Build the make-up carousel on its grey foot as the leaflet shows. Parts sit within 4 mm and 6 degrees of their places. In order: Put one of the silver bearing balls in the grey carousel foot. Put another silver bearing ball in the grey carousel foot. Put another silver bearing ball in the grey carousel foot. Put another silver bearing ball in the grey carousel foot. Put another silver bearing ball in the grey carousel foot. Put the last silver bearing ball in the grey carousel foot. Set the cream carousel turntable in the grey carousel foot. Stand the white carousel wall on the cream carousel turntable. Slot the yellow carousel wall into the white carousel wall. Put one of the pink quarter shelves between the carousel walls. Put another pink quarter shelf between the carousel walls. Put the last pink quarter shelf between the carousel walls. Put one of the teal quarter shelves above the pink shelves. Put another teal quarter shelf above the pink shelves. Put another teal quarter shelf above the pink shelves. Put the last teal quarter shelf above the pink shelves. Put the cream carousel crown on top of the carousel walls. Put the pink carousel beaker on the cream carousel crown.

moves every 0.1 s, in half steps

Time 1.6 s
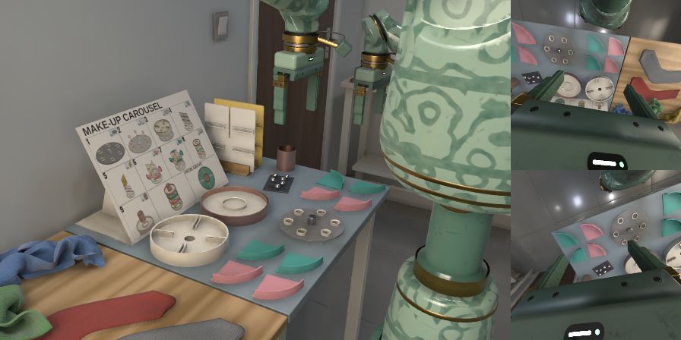C523 R573596565500600500443500418110e633562529 L523577501501600500443501418110e486498443

hold
hold
R503502504503498499500
R507504508509496496500
R511506513515492494500
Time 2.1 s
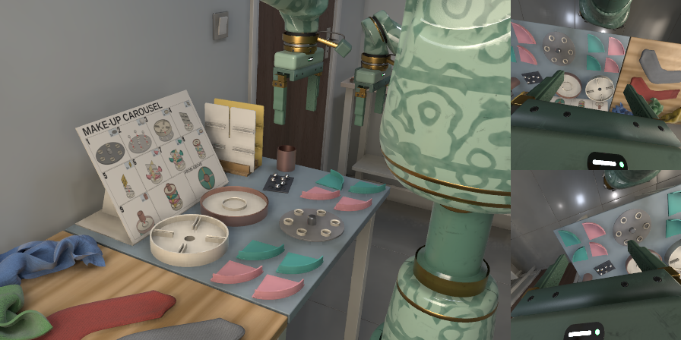C523 R574597566502600504444504417110e634562529 L523577501501600500443501418110e486498443

R517506519518488492500 L501498498
R521506525525486488500e508504486
R522504530531482485500e507506479
R525500534535478483500e512506479
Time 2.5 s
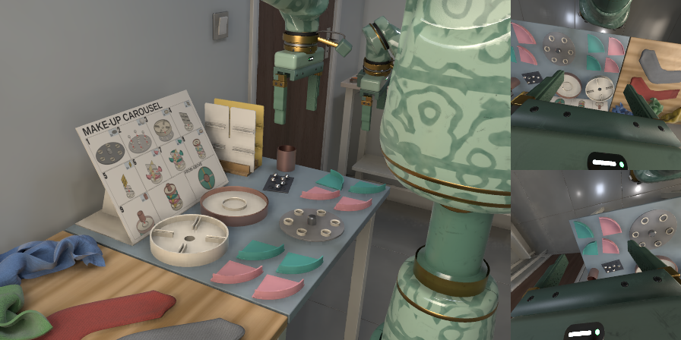C523 R579598572509597524456526414110e636563526 L523576501501600500443501418110e486498443

R527494538539474478500e516504479
R529486539543472476500e518504476
R526472539548468471500e518504471
R521460537550464466500e520504468
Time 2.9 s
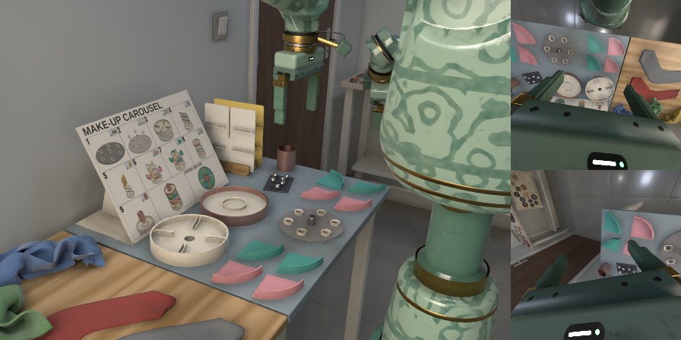C523 R584594580518580557484559421110e639564521 L523577501501600500443501418110e486498443

R517446532553460461500e523502467
R510430524558458457500e526502464
R499414513561456451500e527500463
R486396501565452444500e528498461
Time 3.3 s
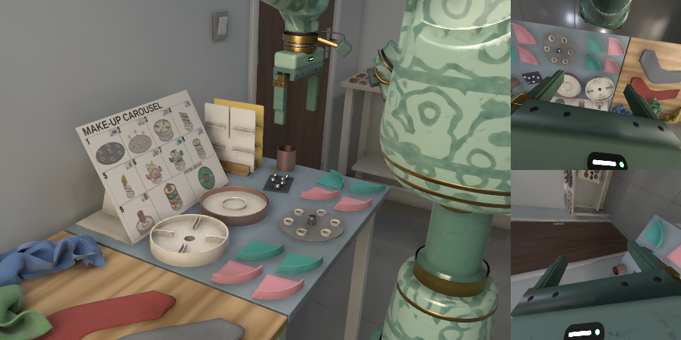C523 R585578585515542589530584455110e645564513 L523577501501600500443501418110e486498443

R467384489569448437500e531494464
R446386482569448433500e529492477
R429402484562448433500e523492496
R417424489553448436500e520490513
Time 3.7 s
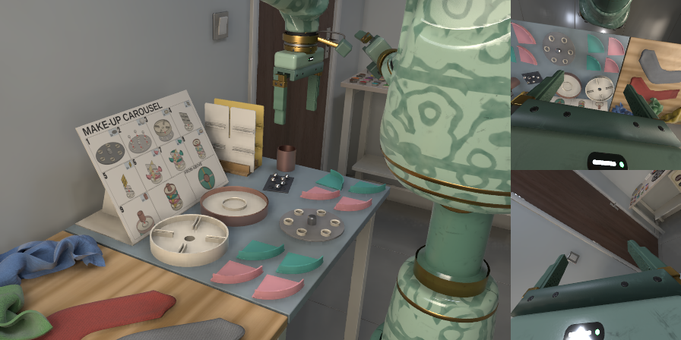C523 R573555582486496599575565513110e650563508 L523577501501600500443501418110e486498443

R410442489550450438500e518490526
R407458486550450438500e517488532
R406472476550448438500e517486536
R409486462550448438500e517484536
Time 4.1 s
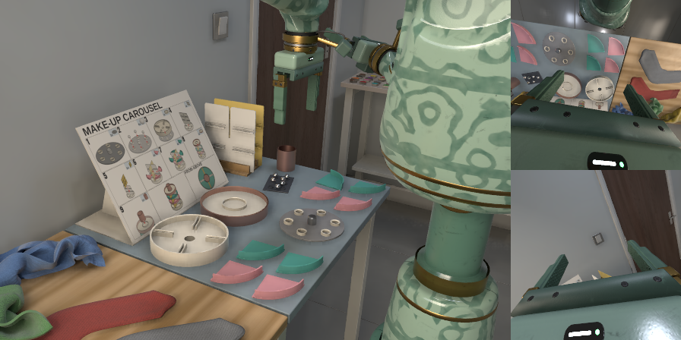C523 R553547577445478581580514558110e653561514 L523576501501600500443501418110e486498443

R415500451552446438500e517484536
R423514442556446439500e516482538
R435530435557446442500e516480538
R449542431557444442500e514480537
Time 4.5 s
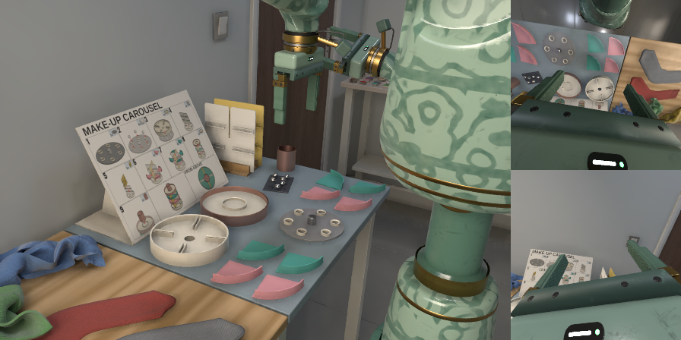C523 R537551564411484544546454576110e656557521 L523576501501600500443501418110e486498443

R464554428558444445500e513480539
R480562428558442448500e511480538
R495568431559442450500e508480536
R506568435563440455500e501484535
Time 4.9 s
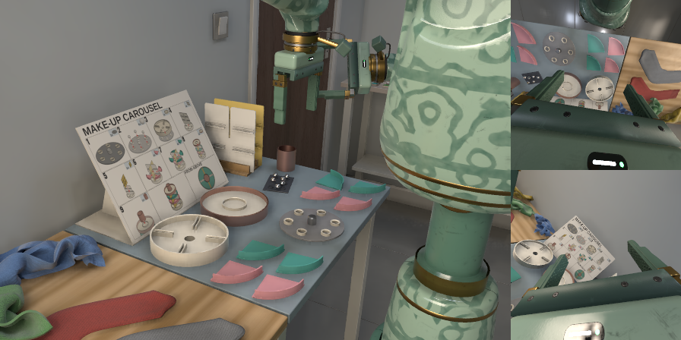C523 R534565549401511502492416554110e658554528 L523576501501600500443501418110e486498443

R515566440568438460500e494488531
R520564447572436464500e486494529
R525558459575434471500e480496528
R530556471573432474500e478498524
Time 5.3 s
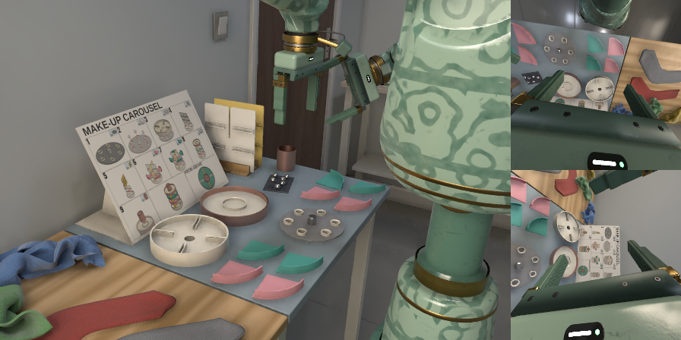C523 R538579538414543473458410491110e656553533 L523576501501600500443501418110e486498443

R536554483570432477500e476498523
R543552496564434478500e479500522
R548548508562436479500e479500522
R551542519557438479500e480498521
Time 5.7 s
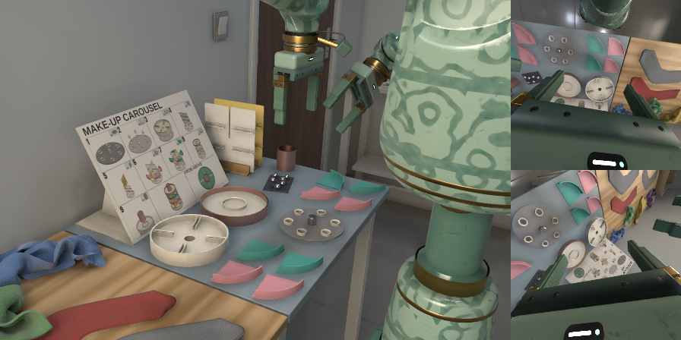C523 R548590538439571465465436432110e652553537 L523577501501600500443501418110e486498443

R553536529553440479500e479496518
R552530535548442479500e479496518
R550524541544444478500e480498519
R547516547539448478500e481498517
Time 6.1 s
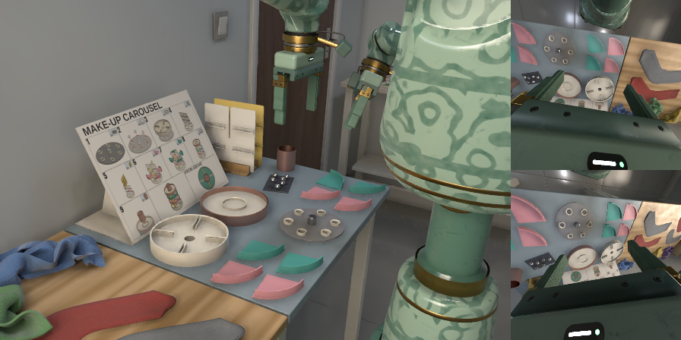C523 R559596546465590473493469405110e648552541 L523577501501600500443501418110e486498443

R543510546535452478500e483496514
R541504545531458481500e484496512
R535500544528462481500e487498511
R532498541524466481500e487498511
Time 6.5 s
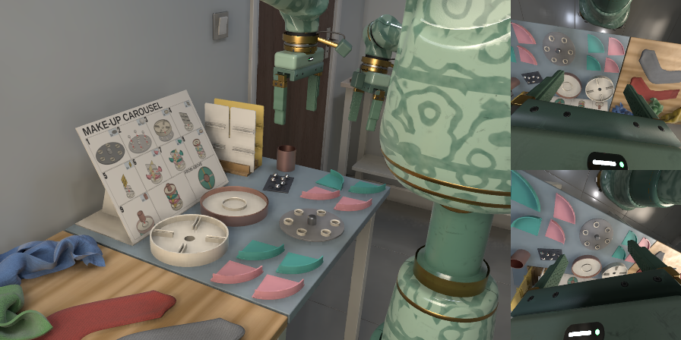C523 R567597556486598487521490403110e645551543 L523577501501600500443501418110e486498443

R527496538520470484500e488496509
R523496533517474486500e492498507
R520494527514478487500e493498505
R515494522510484490500e493498505
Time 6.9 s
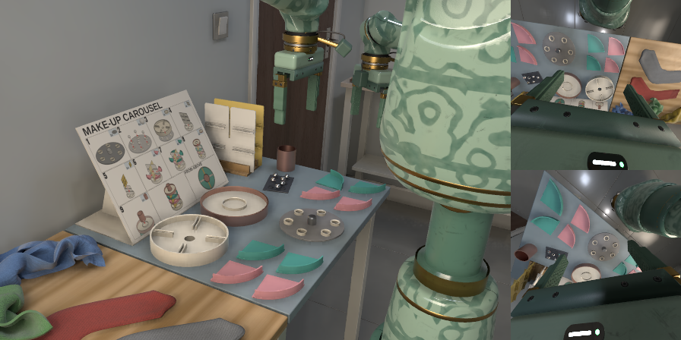C523 R572596563497600497538499407110e643551545 L523576501501600500443501418110e486498443

R511494517507488492500e495498504
R509498509505494496500
R503498504
hold
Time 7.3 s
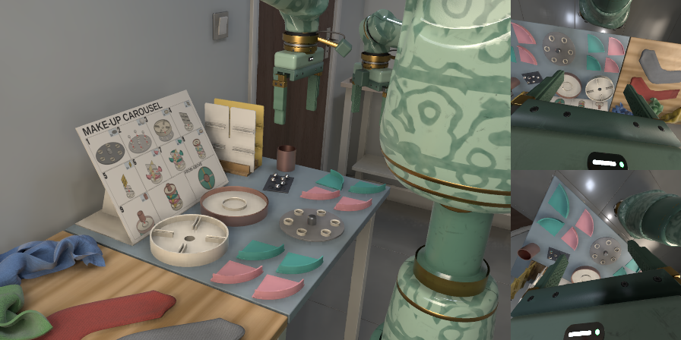C523 R573596565500600500542500409110e643551545 L523577501501600500443501418110e486498443

hold
R501500498
B500497506
B501491520
B503484537
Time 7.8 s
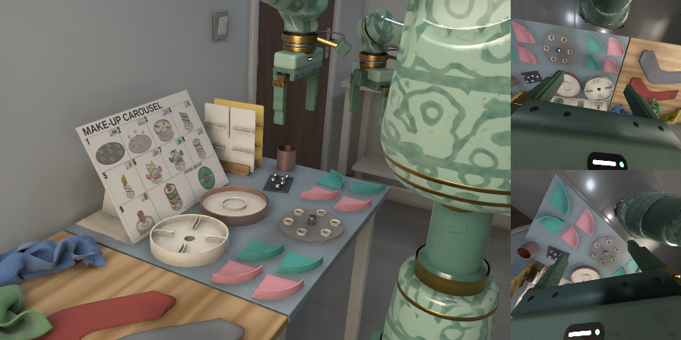C523 R571596565500600500544500410110e641551548 L522576500501600501445501417110e487498441

B505478551
B506473561
B506471567
B506471566
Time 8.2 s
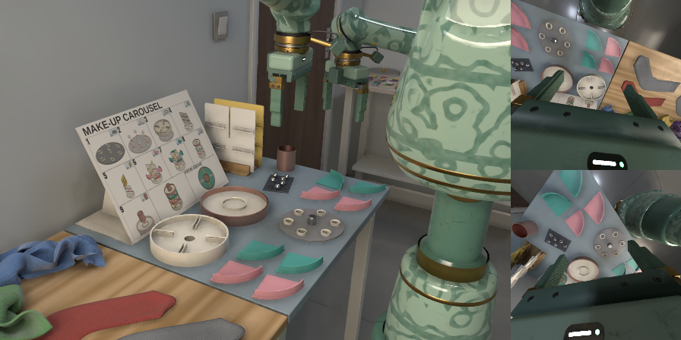C523 R555596571500600500559500419110e627551565 L518577498500600501460501408110e493498434

B505474559
B504479548
B503486533
B501493516
